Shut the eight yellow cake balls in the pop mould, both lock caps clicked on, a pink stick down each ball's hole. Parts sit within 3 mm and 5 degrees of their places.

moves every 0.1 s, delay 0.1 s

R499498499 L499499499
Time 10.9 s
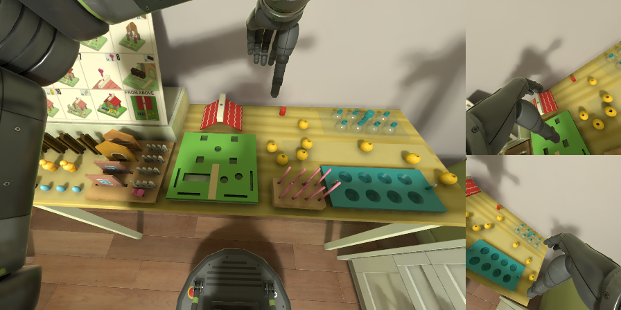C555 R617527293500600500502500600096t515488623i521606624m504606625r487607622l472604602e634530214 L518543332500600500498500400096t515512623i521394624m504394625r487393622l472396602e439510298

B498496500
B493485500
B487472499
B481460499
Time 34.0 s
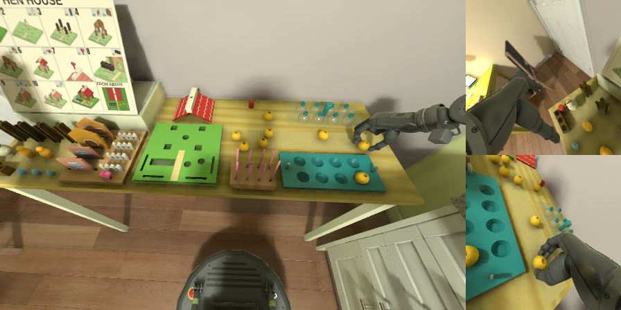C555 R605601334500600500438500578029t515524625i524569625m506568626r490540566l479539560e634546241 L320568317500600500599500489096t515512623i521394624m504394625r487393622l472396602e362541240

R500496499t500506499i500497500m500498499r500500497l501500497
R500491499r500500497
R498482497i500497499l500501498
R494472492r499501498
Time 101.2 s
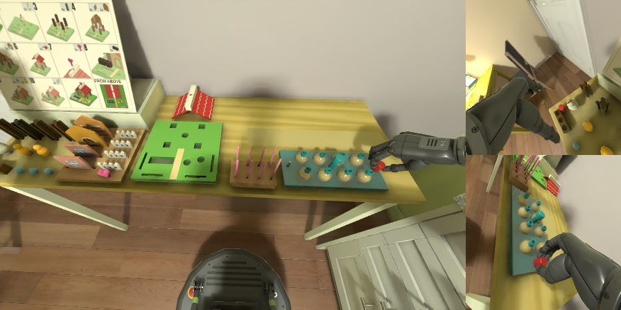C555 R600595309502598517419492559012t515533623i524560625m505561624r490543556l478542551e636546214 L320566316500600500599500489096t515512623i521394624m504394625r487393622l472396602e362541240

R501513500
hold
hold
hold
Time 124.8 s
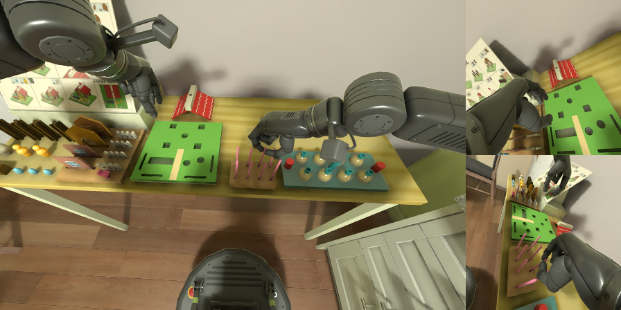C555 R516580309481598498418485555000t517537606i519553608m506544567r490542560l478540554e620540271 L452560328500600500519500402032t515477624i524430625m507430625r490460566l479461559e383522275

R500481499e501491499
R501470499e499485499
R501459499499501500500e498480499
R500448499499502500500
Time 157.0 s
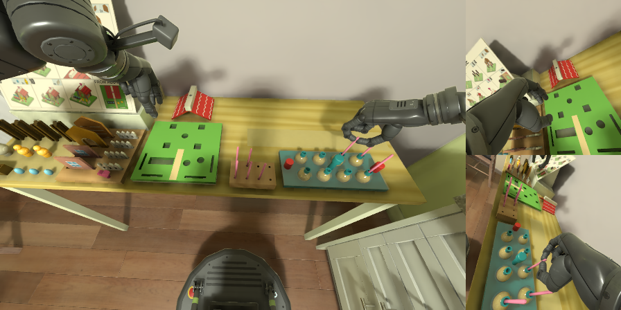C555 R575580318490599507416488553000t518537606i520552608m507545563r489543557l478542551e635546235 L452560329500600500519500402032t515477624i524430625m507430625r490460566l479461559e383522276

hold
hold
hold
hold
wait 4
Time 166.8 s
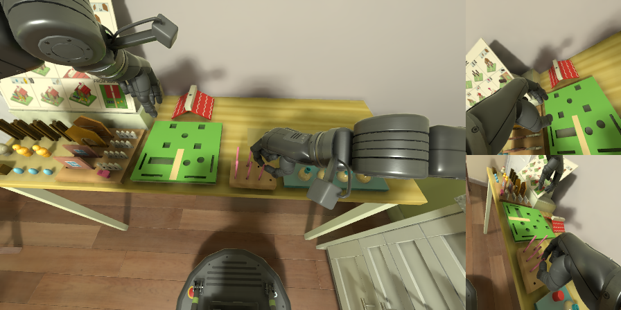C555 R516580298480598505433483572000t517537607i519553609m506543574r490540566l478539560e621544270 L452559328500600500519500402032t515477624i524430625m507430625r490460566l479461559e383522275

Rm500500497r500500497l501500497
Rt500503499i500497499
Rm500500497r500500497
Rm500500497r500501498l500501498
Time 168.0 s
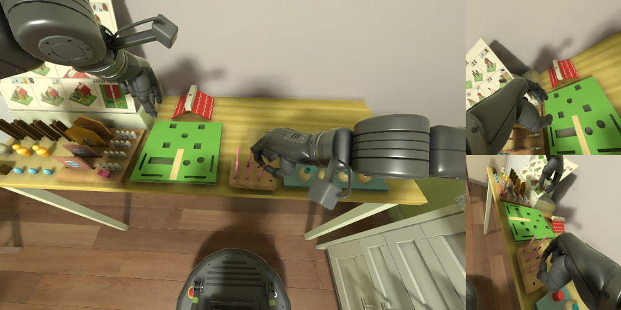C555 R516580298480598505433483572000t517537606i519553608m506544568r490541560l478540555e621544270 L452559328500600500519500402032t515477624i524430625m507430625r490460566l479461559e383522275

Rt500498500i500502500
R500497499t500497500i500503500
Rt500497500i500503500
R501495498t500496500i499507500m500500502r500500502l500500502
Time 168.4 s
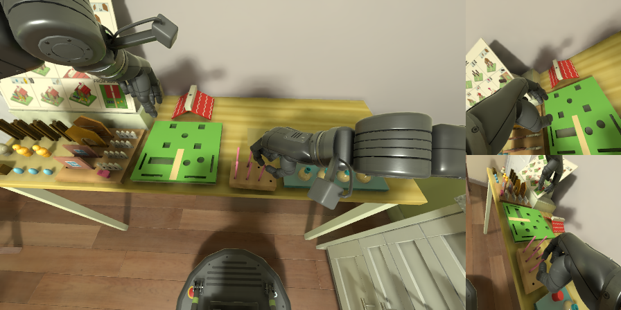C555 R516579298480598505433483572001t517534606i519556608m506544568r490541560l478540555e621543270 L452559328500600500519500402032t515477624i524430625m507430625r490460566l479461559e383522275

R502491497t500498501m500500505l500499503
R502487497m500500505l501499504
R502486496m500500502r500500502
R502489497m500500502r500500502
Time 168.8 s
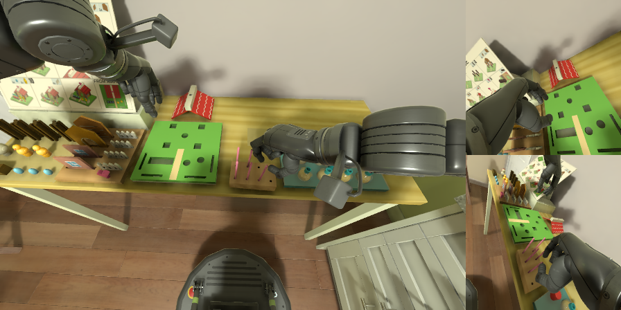C555 R516575297480598505433483572005t517532607i518562608m507543572r490541563l479539558e621542269 L452559328500600500519500402032t515477624i524430625m507430625r490460566l479461559e383522275

R501494498r500500502l500500501
Rr500500502
hold
R500499499r500499501
hold
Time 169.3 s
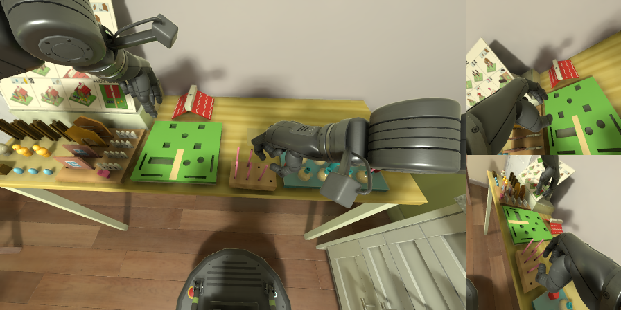C555 R517574297480598505433483572006t517532607i518562608m507543574r490540566l479539559e621541269 L452559328500600500519500402032t515477624i524430625m507430625r490460566l479461559e383522275

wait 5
R501493499t500505500i500495500
R502486498500500499500
R506473500499500499500i501495500
R513466501498500499500i501494500
R530472503498500499500
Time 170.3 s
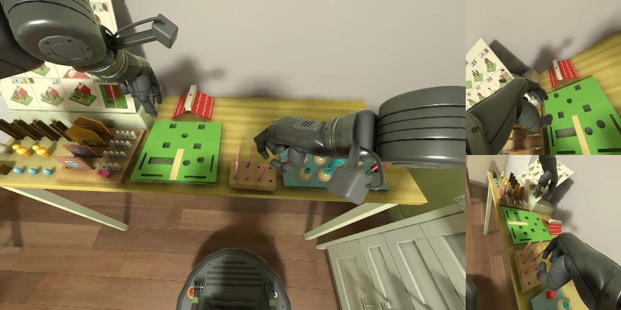C555 R518568297481598504433484572000t517536607i519557608m507543574r490540566l479539559e622537267 L452559328500600500519500402032t515477624i524430625m507430625r490460566l479461559e383522275

R546486504498500498500t500501499i500495499
R557496505498500498500t500502499
R560498506497500498500t500503500
R560499506t500504500i500499500
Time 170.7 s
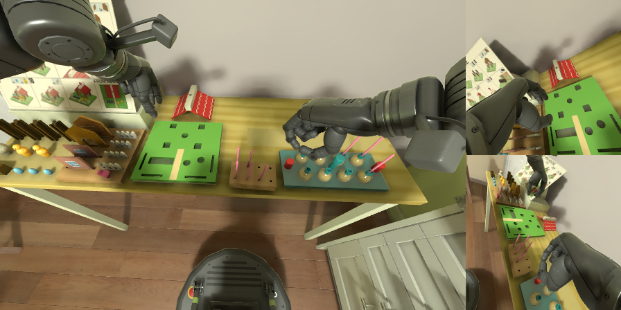C555 R535562299483598501433487573000t517538606i519552608m507543574r490540566l479539559e631540249 L452559328500600500519500402032t515477624i524430625m507430625r490460566l479461559e383522275

R559499507498500498500t500504500
R559500507498500498500t500501499i500498499
R559499506498500498500t501502498i501497498m500500498r500501498l500501499
R555500506498500498500m500500497r500500497l501501498
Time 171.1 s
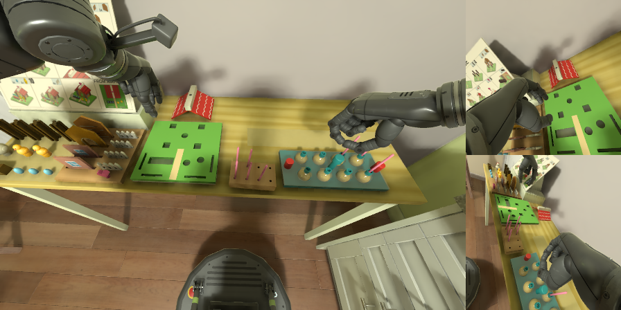C555 R558562302484599498433491573000t517540607i519552608m507543574r490540566l479539559e635543232 L452559328500600500519500402032t515477624i524430625m507430625r490460566l479461559e383522276

R548501505498500498500m500500497l501500497
R531505503t500502499i500497499m500500497r500500497l500500498
R516509501l500500498
Rm500500498
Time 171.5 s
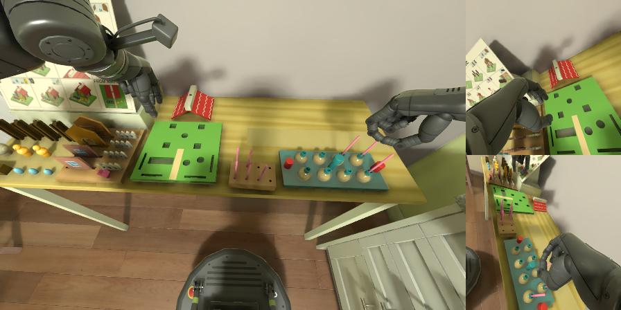C555 R574564304486599496433493574000t518540606i519551608m507543570r490540562l479539556e636544226 L452559328500600500519500402032t515477624i524430625m507430625r490460566l479461559e382522276

R501503499500500499500r500501499l500501499
hold
hold
Rt500502499i500498499
hold
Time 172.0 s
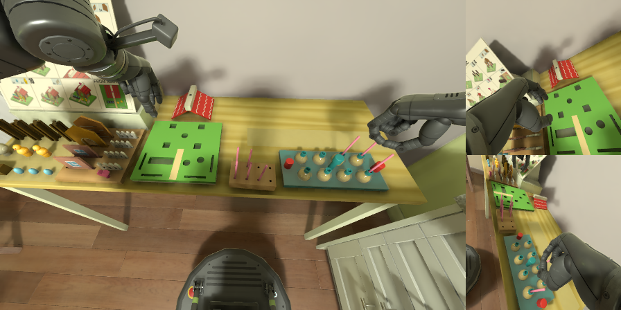C555 R575566304486599496432494573000t517540606i519551608m507543568r490541561l478540555e636544225 L452559328500600500519500402032t515477624i524430625m507430625r490460566l479461559e383522276

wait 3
R498498500i501499499
Rt501501499
hold
hold
R493499499
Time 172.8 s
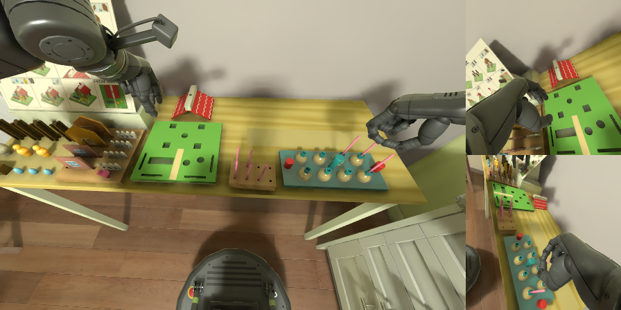C555 R575565304486599496432494573000t518539606i520551608m507543568r490541561l478540555e636544226 L452559328500600500519500402032t515477624i524430625m507430625r490460566l479461559e383522276

R485498498501500500500t500499499i500501499m500500501r500500501l501499501
R471497497502499500500t500495500i499507500m500500504r500499503l500500502
R460497496503499499500t500492502i499511501m500500506r500498504l500500502
R448496496503498499500t500494501i498509501l500500502e497494531
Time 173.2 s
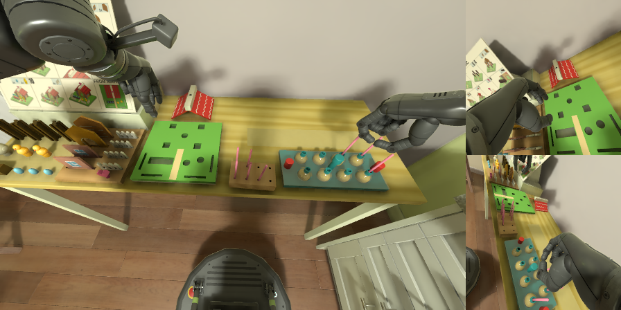C555 R566565303487599498432492573000t518535606i519557608m507543572r491540563l478540557e635544230 L452559328500600500519500402032t515477624i524430625m507430625r490460566l479461559e383522276

R442496496503498500500r500500502l500500502e493491539
R440495495503498500500
R439496494504498500500r500501501l500500501
R439495495504498500500l501499501
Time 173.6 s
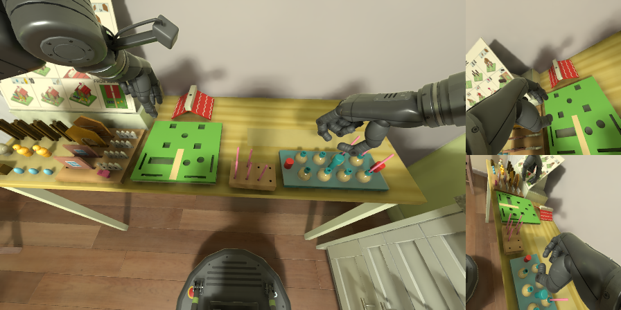C555 R541564302488599502430490570006t518532606i518562608m507543574r491540565l478540559e632540247 L452559328500600500519500402032t515477624i524430625m507430625r490460566l479461559e383522275

R440496495504498500500
R439496495503498500500
R439496495504499500500e462481557
R439499494504498500500e456481555
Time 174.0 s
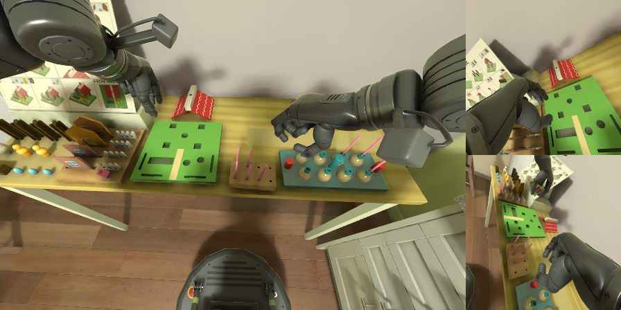C555 R521563301488599506428488568006t518532606i518562608m507543574r491540566l479539560e620535269 L452559328500600500519500402032t515477624i524430625m507430625r490460566l479461559e383522275

R443504494504498500500e453485549
R455517495503499500500e461497539
R469527497
R485529498
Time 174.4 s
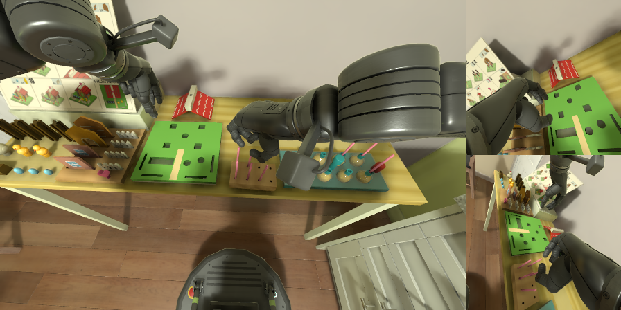C555 R503568299489599510427485567006t518532606i518562608m507543574r491540566l479539560e606532284 L452560328500600500519500402032t515477624i524430625m507430625r490460566l479461559e383522275

R494521498
R500510499
hold
hold
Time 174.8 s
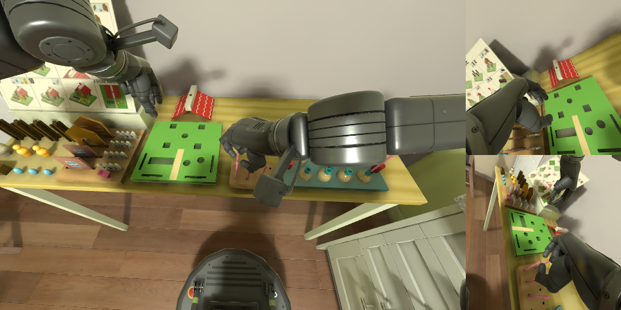C555 R501574299488599510427485567006t518532606i518562608m507543574r491540566l479539560e604536286 L452560328500600500519500402032t515477624i524430625m507430625r490460566l479461559e383522275

hold
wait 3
R502499499
hold
hold
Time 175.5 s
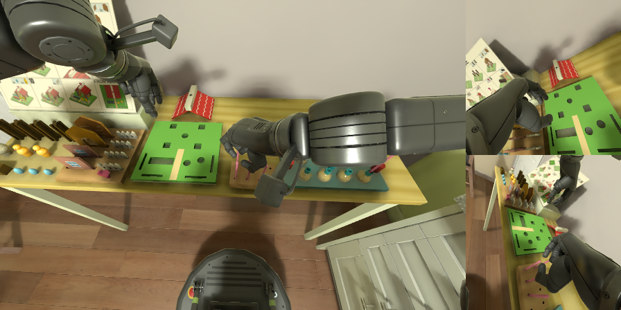C555 R502574299488599510427485567006t518532606i518562608m507543574r491540566l479539560e604536286 L452560328500600500519500402032t515477624i524430625m507430625r490460566l479461559e383522275

hold
R499504501
R497508502500499500500
R497512502
R499512501t500503500i500497500
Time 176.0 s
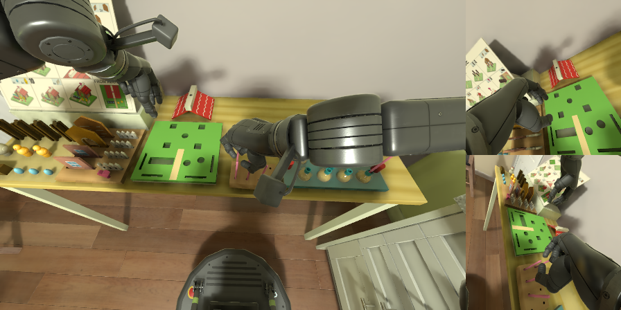C555 R501576300488599509427485566006t518532606i518562608m507543574r491540566l479539560e604538287 L452560328500600500519500402032t515477624i524430625m507430625r490460566l479461559e383522275

R500510500t500505500i501494500
R500506499
R500502499i501494499
Ri501494499
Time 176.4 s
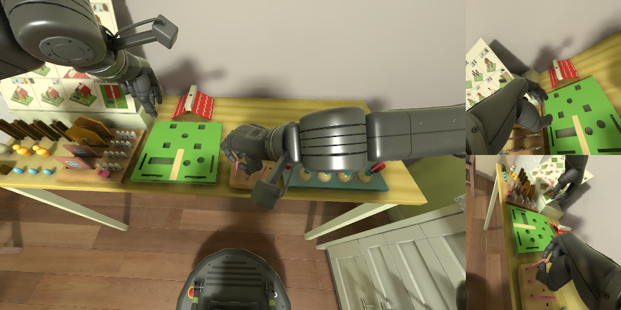C555 R501580300488599509426485566000t518536606i519557608m507543574r491540566l479539560e604540287 L452560328500600500519500402032t515477624i524430625m507430625r490460566l479461559e383522275

hold
Rt500498499i500500499
Rt500500498i500499498m500500497r499500498l500500498
Rr500500497
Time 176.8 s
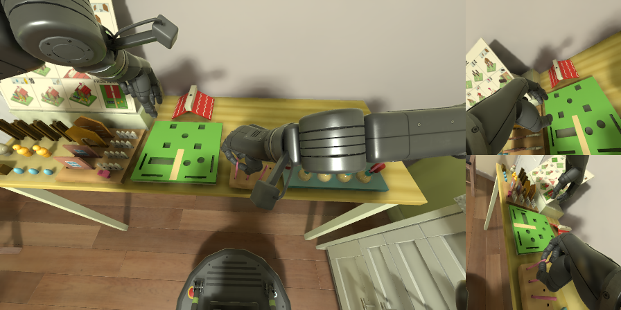C555 R501580300488599509426485566000t518535606i519554607m507543574r490540565l479539559e604540287 L452560328500600500519500402032t515477624i524430625m507430625r490460566l479461559e383522275

Rt500503499i500498500m500500497l500500497
R501496499m500500497r500500497
R501490499m500500497l500500498
R501480499m500500497r500501498l500501498
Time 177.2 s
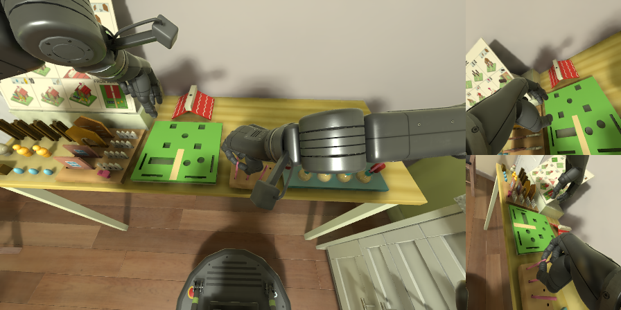C555 R501579300488599509426485566000t518536605i519553608m507544570r490540562l479539556e604539287 L452560328500600500519500402032t515477624i524430625m507430625r490460566l479461559e383522275

R501469498i500498499
R500458498r500501499e498471496
R500448499500501499500m500500499
R502442499
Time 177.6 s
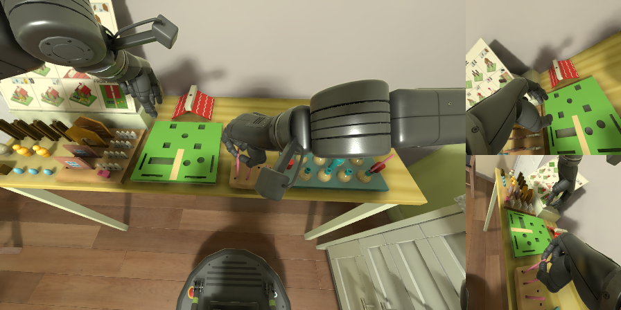C555 R501567300488599510427485566000t517536606i519553608m507544568r490541561l479540555e603530286 L452560328500600500519500402032t515477624i524430625m507430625r490460566l479461559e383522275

R505441499499500499500
R517447500
R534460501499500499500
R550477502499500499500
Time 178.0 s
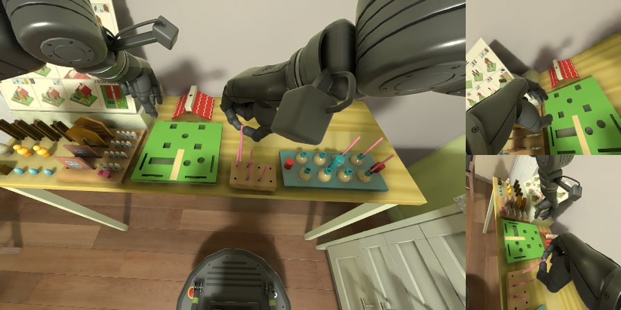C555 R505547300489599509427486566000t517536606i519553608m507544567r490541560l479540555e606522281 L452560328500600500519500402032t515477624i524430625m507430625r490460566l479461559e383522275

R559489503e543517462
R561497503e542520457
R560499502499500499500e537521456
R560500502e533520454
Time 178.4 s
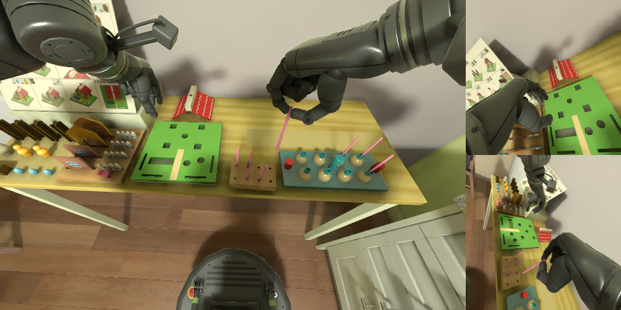C555 R526542302490599508426487567000t517536606i519553608m507544567r490541560l479540555e622529265 L452560328500600500519500402032t515477624i524430625m507430625r490460566l479461559e383522275

R560500502499500499500
R559499502
R560499502499500499500
R559500503
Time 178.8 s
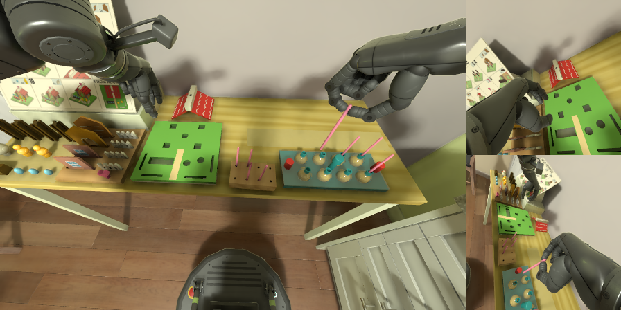C555 R549543303491599507426488567000t517536606i519553608m507544567r490541560l479540555e631536247 L452560328500600500519500402032t515477624i524430625m507430625r490460566l479461559e383522275

R559503503499500498500
R552513502
R541529501
R525542500
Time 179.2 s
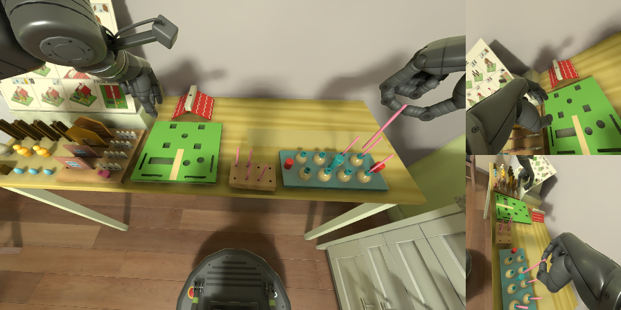C555 R571546304492599506426490567000t517536606i519553608m507544567r490541560l479540555e635541233 L452560328500600500519500402032t515477624i524430625m507430625r490460566l479461559e383522276

R512547500
R503541499
R499530499
R498516499
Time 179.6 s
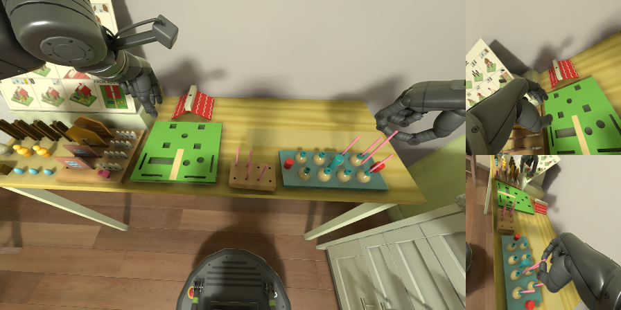C555 R576563304492600506426490567000t517536606i519553608m507544567r490541560l479540555e636544224 L452560328500600500519500402032t515477624i524430625m507430625r490460566l479461559e383522276

hold
hold
hold
hold
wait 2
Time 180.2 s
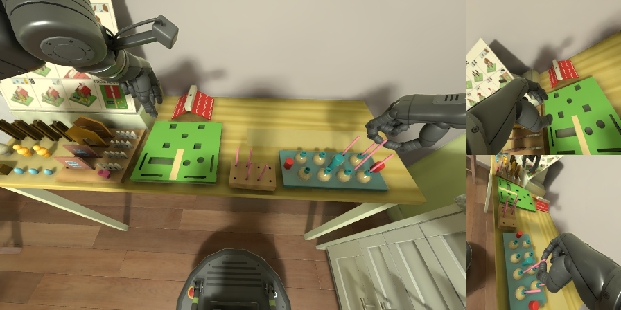C555 R575566304492600506426490567000t517536606i519553608m507544567r490541560l479540555e636544224 L452560328500600500519500402032t515477624i524430625m507430625r490460566l479461559e383522276

hold
hold
R498499499
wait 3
R500502500501500502500
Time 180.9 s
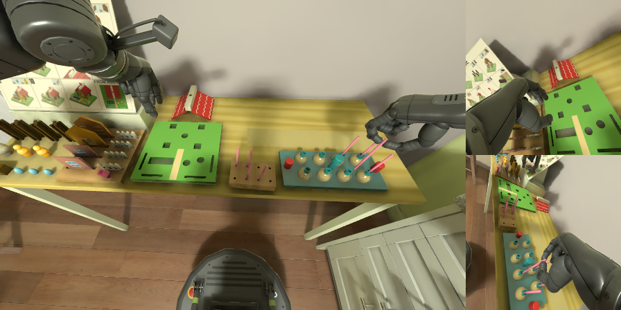C555 R575566304492600506426490567000t517536606i519553608m507544567r490541560l479540555e636544224 L452560328500600500519500402032t515477624i524430625m507430625r490460566l479461559e383522276

R500506500502500503500
R500509500502500503500t501502500i501497498
R499510499
R499512499
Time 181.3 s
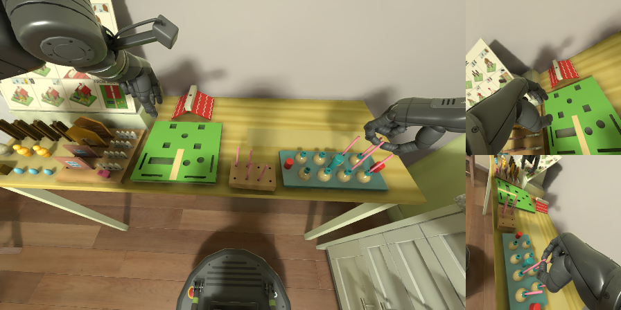C555 R575568305489599508427487567000t518536606i519553607m507544567r490541560l479540555e636544221 L452560328500600500519500402032t515477624i524430625m507430625r490460566l479461559e383522276

R499515499
R499511499
Rt500502499i500499500r499501499
hold
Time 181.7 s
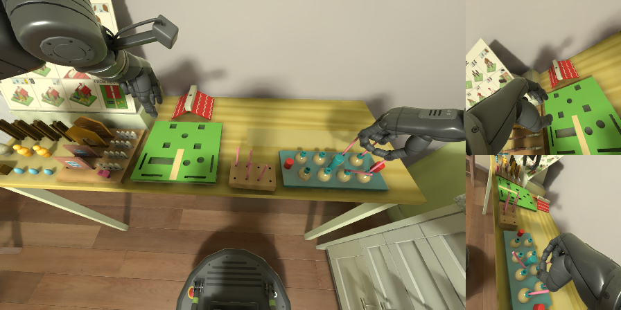C555 R575573305489599508427486567000t518538606i520551606m507544567r490541560l479540555e636544220 L452560328500600500519500402032t515477624i524430625m507430625r490460566l479461559e383522276

hold
Ri500498500
hold
Ri500499500
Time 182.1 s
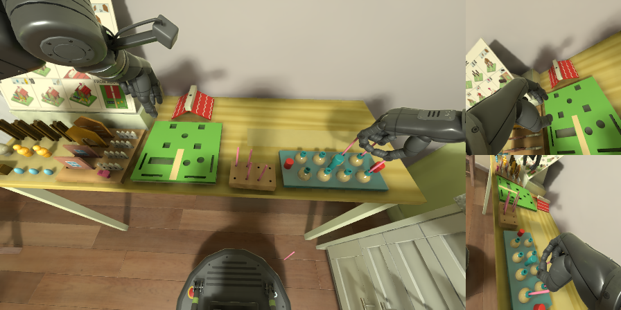C555 R575573305489599508427486567000t518538606i520550607m507544567r490542560l478540555e636544220 L452560328500600500519500402032t515477624i524430625m507430625r490460566l479461559e383522276

Rt500502500i500498500
Rr500500501
Rm500500501
Rt500503499
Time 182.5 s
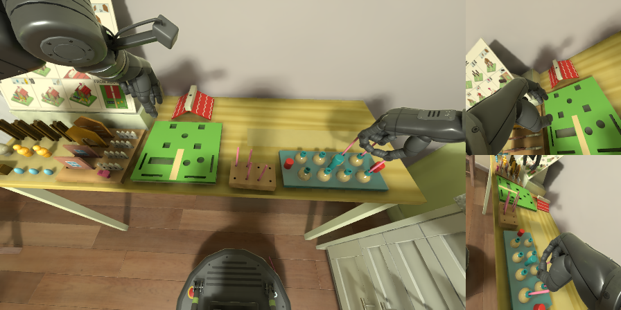C555 R575573305489599508427486567000t518538606i519550608m507543567r490542560l478540555e636544220 L452560328500600500519500402032t515477624i524430625m507430625r490460566l479461559e383522276

hold
hold
hold
R499493499
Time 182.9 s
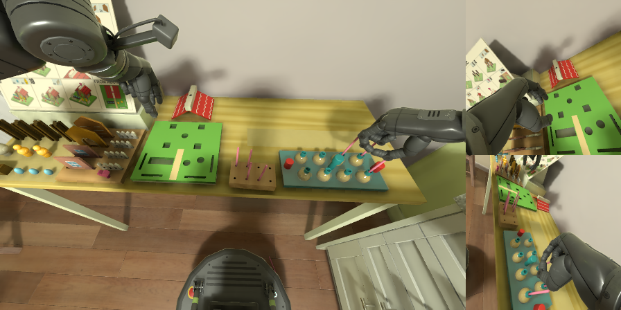C555 R575573305489599508427487567000t518538606i519550608m507543568r490542561l478540555e636544220 L452560328500600500519500402032t515477624i524430625m507430625r490460566l479461559e383522276

R497486499
R484483498
R468485496501500500500i500499499
R451491495t500501499i500502499m499500502r500499501l501500501
